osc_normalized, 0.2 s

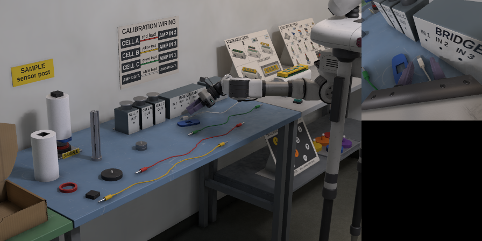R 873 124 893, 51 65 -57, 79 -62 0, 41. Base. Camera -752 2062 1759, 62 -71 -34, -76 -66 0

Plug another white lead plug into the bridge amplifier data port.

[0.019, 0.058, -0.041, 0.003, 0.001, -0.170, 0.30, 0.000, 0.000, 0.000]
